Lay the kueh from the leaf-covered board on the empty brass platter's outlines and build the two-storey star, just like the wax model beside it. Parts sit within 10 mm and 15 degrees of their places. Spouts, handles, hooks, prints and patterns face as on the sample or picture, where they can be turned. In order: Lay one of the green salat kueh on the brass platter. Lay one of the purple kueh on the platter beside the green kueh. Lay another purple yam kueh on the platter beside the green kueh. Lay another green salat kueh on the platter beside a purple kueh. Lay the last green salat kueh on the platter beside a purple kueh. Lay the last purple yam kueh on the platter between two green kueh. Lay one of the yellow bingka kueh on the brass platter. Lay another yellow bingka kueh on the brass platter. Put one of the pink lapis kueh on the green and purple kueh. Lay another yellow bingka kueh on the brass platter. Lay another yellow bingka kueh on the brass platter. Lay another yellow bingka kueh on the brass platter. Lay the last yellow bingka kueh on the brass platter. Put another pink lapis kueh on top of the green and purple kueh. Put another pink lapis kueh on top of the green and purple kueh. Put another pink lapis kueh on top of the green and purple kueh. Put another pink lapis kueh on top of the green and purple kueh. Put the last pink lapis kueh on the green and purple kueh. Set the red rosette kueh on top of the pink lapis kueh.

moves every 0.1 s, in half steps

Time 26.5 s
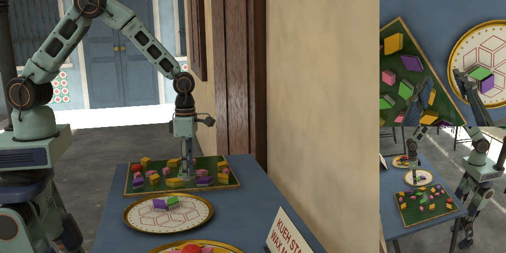C513 R496609555499600500485500401050e434478555

R557502567501490498500
R548502556500490500500
R536502541500490500500
R523504526501494498500
R510504511
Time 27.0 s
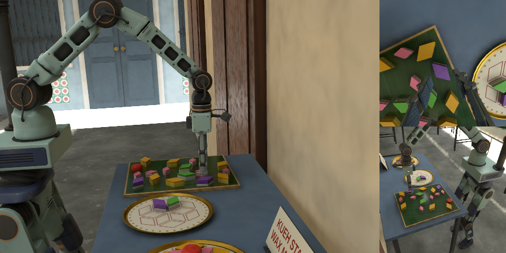C513 R507610569499600500494500400050e440485561

R504502502501498498500
hold
hold
R500518500
R500538500
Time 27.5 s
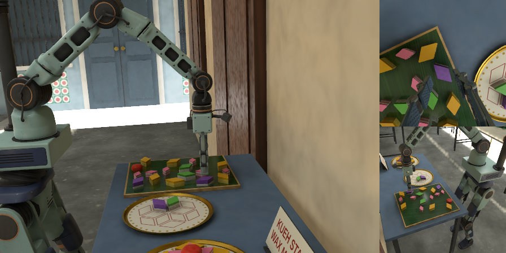C513 R508611569500600500495500400050e441486561

R501546498
R501538498
R498522499
hold
hold
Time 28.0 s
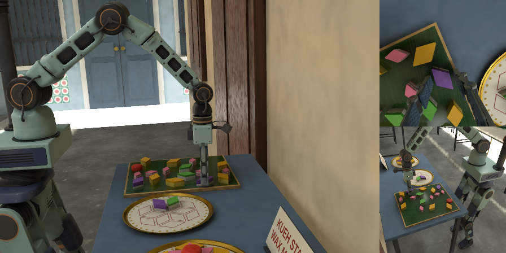C513 R508619569500600500495500400050e444490561

R500500500500500500483
hold
hold
hold
hold
hold
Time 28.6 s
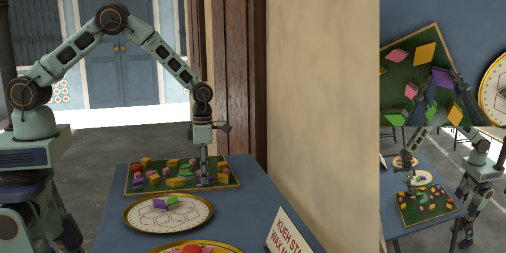C513 R508620569500600500495500400034e444490561

R500476500
R499456497500502500500
R496456485500504500500
R489474468500506500500
R479486446500510500500
